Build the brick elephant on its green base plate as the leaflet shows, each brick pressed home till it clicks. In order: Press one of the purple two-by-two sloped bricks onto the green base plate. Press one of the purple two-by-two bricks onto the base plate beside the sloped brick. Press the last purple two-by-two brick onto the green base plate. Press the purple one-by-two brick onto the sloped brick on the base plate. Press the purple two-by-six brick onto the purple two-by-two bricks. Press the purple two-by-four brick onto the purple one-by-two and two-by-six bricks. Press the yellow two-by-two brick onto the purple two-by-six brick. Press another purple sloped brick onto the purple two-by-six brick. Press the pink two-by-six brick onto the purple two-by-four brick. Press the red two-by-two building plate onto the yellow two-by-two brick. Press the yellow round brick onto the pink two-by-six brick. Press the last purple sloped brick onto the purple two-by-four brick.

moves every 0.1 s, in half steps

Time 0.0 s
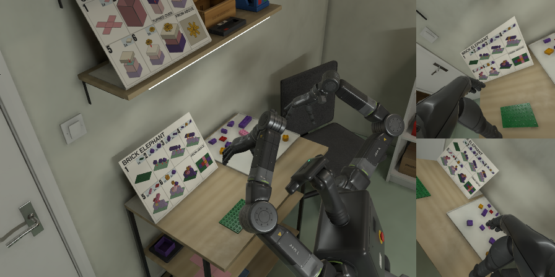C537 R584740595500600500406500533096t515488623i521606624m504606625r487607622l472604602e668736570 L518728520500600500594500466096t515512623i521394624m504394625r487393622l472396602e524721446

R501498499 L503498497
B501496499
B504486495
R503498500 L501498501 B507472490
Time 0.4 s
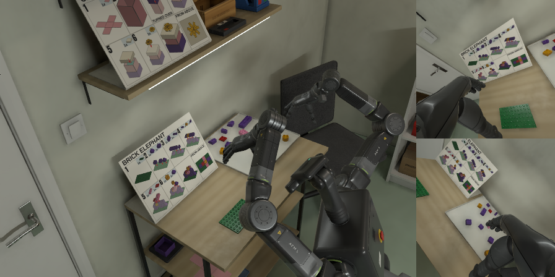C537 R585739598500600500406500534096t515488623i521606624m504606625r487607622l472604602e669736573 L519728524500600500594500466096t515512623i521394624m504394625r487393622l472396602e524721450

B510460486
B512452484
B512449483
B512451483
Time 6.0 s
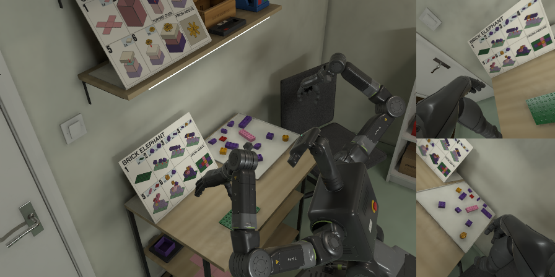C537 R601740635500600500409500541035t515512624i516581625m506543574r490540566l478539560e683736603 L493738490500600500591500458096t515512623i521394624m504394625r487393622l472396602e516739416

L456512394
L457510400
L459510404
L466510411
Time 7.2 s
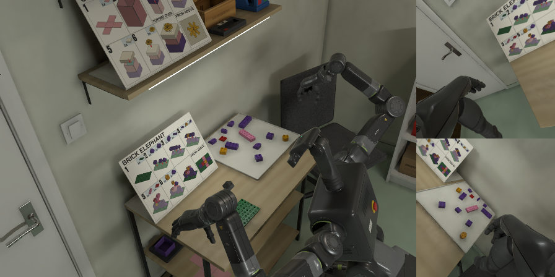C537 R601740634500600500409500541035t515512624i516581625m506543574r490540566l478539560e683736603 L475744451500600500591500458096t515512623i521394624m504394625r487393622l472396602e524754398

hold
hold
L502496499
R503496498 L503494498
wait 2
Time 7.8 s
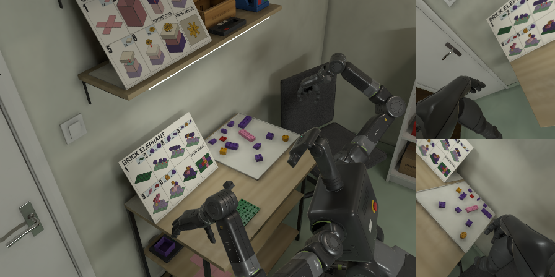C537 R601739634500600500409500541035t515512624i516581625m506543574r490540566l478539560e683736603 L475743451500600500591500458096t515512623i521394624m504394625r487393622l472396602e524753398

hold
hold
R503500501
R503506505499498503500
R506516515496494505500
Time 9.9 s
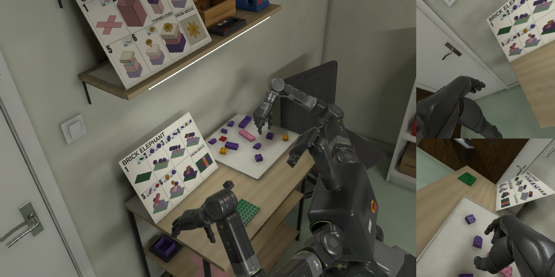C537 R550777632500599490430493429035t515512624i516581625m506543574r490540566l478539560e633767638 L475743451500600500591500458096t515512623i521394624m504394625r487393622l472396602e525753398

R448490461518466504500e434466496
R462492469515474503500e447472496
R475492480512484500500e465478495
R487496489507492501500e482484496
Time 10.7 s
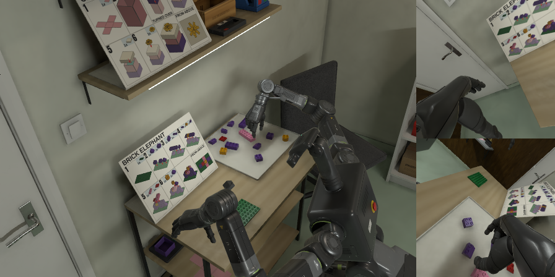C537 R543776627500600500443500418035t515512624i516581625m506543574r490540566l478539560e622761637 L475743451500600500591500458096t515512623i521394624m504394625r487393622l472396602e525753398

R503522498t500503500i500498500
R503546498498500501500t500505500i500496500
R503560501t501518498i501483498m500500498r500500498l501500498
R501554502t500501500i500499500m501500500r500500499l501500500
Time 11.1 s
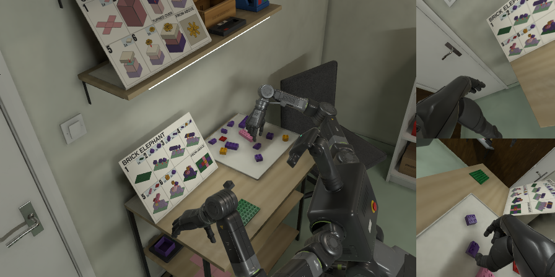C537 R543784627500600500443499418019t516523624i516571624m506543573r490540565l479539559e624764638 L475743451500600500591500458096t515512623i521394624m504394625r487393622l472396602e525753398

R502532499t501513498i501487498m500500498r500500498l500500499
Rt499493501i499507501m500500501r500500501l500500501
R503500498500500500500i499505501
R502498499
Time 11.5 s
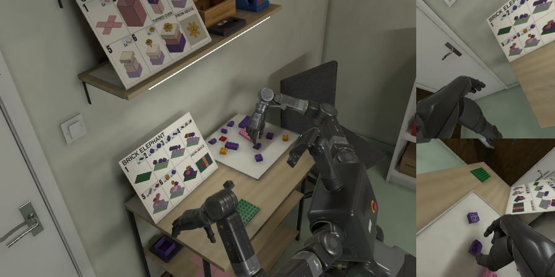C537 R543787627500600500443499418026t515519624i515575625m506543574r490540566l479539559e625765638 L475743451500600500591500458096t515512623i521394624m504394625r487393622l472396602e525753398

hold
R502508499500502500500t500506500i500495500
R503526501500504500500e512500500
R504536500502506499500t500506500i500494500e514506501
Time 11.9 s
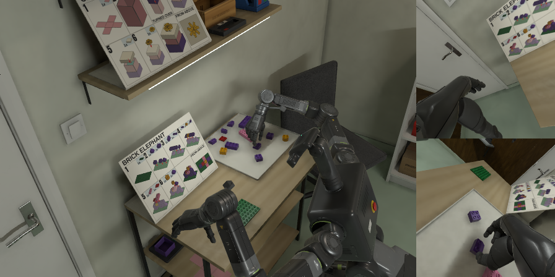C537 R543791627500600500442500419020t515523624i515572626m506543574r490540566l479539559e626766638 L475743451500600500591500458096t515512623i521394624m504394625r487393622l472396602e525753398

R503530501t500505500i500494500e512506500
R502522499t500504500i500494500
Rt500504500i500494500
Rt500505499i500494499
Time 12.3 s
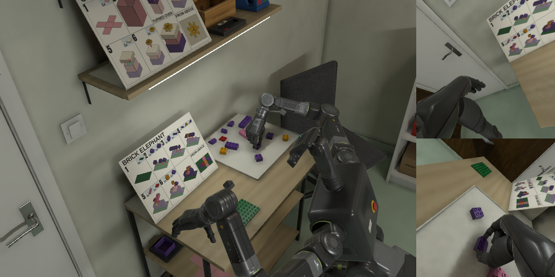C537 R543794627500600500441500419016t515525625i515568626m506543574r490540566l479539559e628767638 L475743451500600500591500458096t515512623i521394624m504394625r487393622l472396602e525753398

Rt501514496i502486496m500500497r500500498l500500498
Rt502523493i503478492r500500497
Rt503525492i504476491m500500497l501500497
Rt503526492i504475491m500500497r500500497
Rm500500497r500500497l501501498
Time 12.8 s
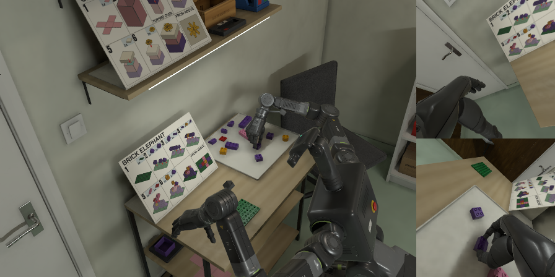C537 R543795627500600500441500419014t515526624i515566625m506544570r490540562l479539556e628767638 L475743451500600500591500458096t515512623i521394624m504394625r487393622l472396602e525753398

Rm500500497l501501498
R503494501m500500497r500500497l500500498
R503474501500504500500m500500497l500500498
R502450495498510501500
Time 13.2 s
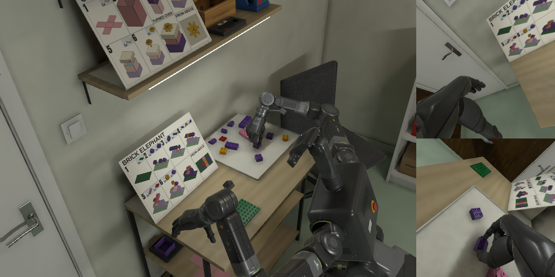C537 R543792627501600500440500420014t515526624i515566625m507544566r490540559l479540554e627766638 L475743451500600500591500458096t515512623i521394624m504394625r487393622l472396602e525753398

R495436466500522500500m500500497r500501497l500501498
R489438432500536500500
R483454397500546500500
R478472372500552500500t502526491m500501499r500501499l500501499e499478498
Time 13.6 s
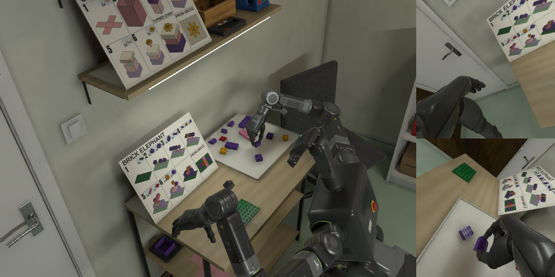C537 R540782613501600500422501437014t515526624i515566625m507544564r490541557l478541552e628763638 L475743451500600500591500458096t515512623i521394624m504394625r487393622l472396602e525753398

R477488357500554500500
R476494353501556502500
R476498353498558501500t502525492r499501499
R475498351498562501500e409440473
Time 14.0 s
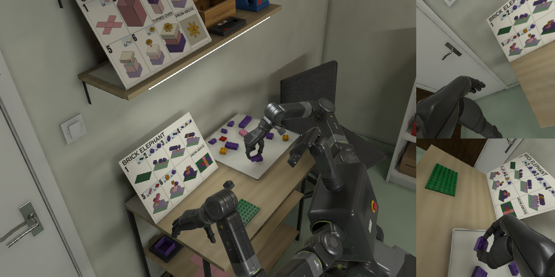C537 R535781589501600501406501465014t515526624i515567625m507545563r490542556l478542551e620757636 L475743451500600500591500458096t515512623i521394624m504394625r487393622l472396602e525753398

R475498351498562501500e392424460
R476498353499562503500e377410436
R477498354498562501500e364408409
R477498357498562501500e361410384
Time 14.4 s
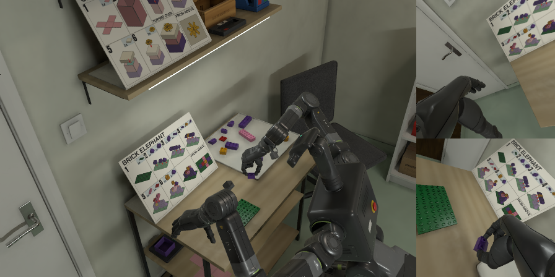C537 R528781557501600500400501510014t515526624i515567625m507545563r490542556l478542551e597741626 L475743451500600500591500458096t515512623i521394624m504394625r487393622l472396602e525753398

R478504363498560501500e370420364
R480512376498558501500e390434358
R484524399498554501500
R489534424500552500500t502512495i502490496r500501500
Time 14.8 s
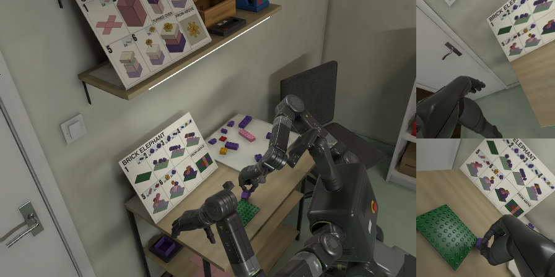C537 R523785535500600500411500546000t515541621i517551621m507545563r490542556l478542551e575727601 L475743451500600500591500459096t515512623i521394624m504394625r487393622l472396602e525753398

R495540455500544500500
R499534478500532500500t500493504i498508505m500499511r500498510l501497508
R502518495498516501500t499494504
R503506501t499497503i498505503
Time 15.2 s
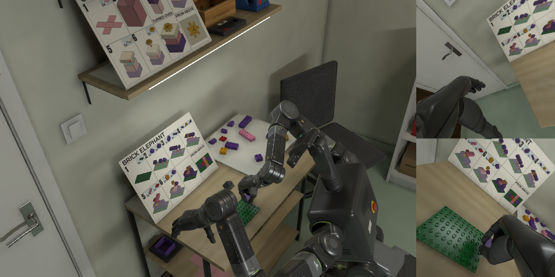C537 R523791531500600500421500562000t515536624i516558625m507543573r490540565l479539558e567727589 L475743451500600500591500458096t515512623i521394624m504394625r487393622l472396602e525753398

Rt500503501i500497501
R503498501500500500500t500505500
Rt500502500i500497500
R502486499500496500500t500492500i499508499
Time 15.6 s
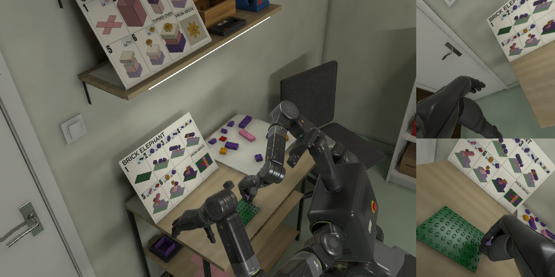C537 R523791531501600500421501562000t515539624i516554626m507544574r490540566l479539559e567727589 L475743451500600500591500458096t515512623i521394624m504394625r487393622l472396602e525753398

R503470501503490501500t500485500i499514499
R503464501504478500500t500481500i499519500
R503470501506464499500t500482500i499518500
R504478502508450498500
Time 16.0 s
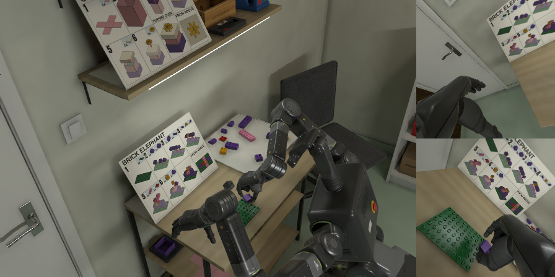C537 R523785530501600502414499551022t515521625i515573626m507544574r490540566l479539559e569726591 L475743451500600500591500458096t515512623i521394624m504394625r487393622l472396602e525753398

R504482507510444497500
R506484510511440499500e520512544
R508488514511438499500
R511490515512436500500
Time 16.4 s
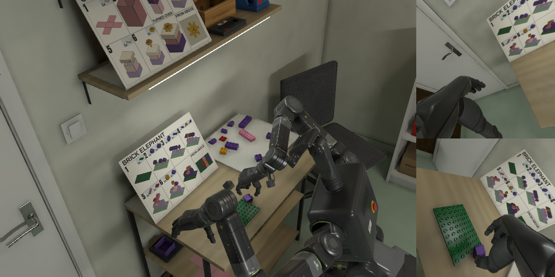C537 R523783533500599511400499509031t515515625i515579625m507544574r490540566l479539559e573728600 L475743451500600500591500458096t515512623i521394624m504394625r487393622l472396602e525753398

R513494518512434500500
R511496519513432502500
R512498521514430504500e530534557
R514498520513430507500
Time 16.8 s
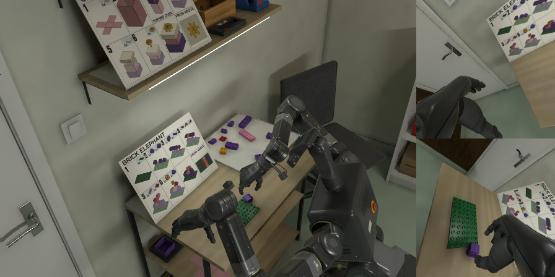C537 R525782536494598517405499469031t515515625i515579625m507544574r490540566l479539559e578735610 L475743451500600500591500458096t515512623i521394624m504394625r487393622l472396602e525753398

R514498520511428507500
R514498520509426508500
R512500521509426508500
R511500519509426511500
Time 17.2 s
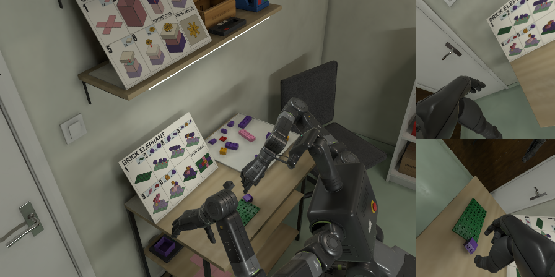C537 R527782540478596517435499424031t515515625i515579625m507544574r490540566l479539559e584744620 L475743451500600500591500458096t515512623i521394624m504394625r487393622l472396602e525753398

R511502519507426512500e526552538
R511504519505428513500
R510504517504430511500
R509508516502430512500
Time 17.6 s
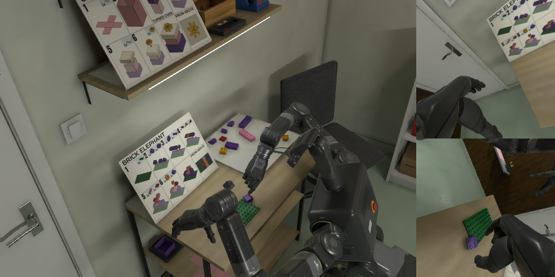C537 R528783543464593507476498403031t515515625i515579625m507544574r490540566l479539559e589754627 L475743451500600500591500458096t515512623i521394624m504394625r487393622l472396602e525753398

R506508515501432513500
R507510512501434513500
R505510509500436512500
R503512505497440511500e484540495
